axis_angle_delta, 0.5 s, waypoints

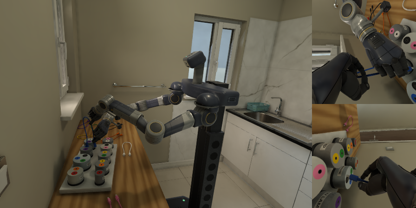R 673 -39 984, 71 25 -65, -18 97 18, 0, tips 15 37 124, 16 59 125, 7 43 74, -10 40 66, -21 39 60. L 694 -51 1091, 63 -11 -77, 16 99 0, 0, tips 18 -39 107, 19 -53 108, 6 -45 62, -10 -43 56, -22 -42 51. Base. Camera 594 1002 1504, -27 -93 -26, -96 26 6

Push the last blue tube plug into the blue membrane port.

right position: 0.0 0.0 0.0; thumb: 0.0 0.9 0.0; index: 0.1 -0.2 0.0; middle: 0.0 0.0 0.0; ring: 0.0 0.1 0.0; little: 0.0 0.0 0.0
left position: 0.0 0.0 0.0; gripper: 0.0; thumb: 0.4 -2.7 -2.1; index: 0.6 2.4 -2.1; middle: 0.0 0.1 0.0; ring: 0.0 0.0 0.0; little: 0.1 0.0 0.1
base: 0.0 0.0 -0.1
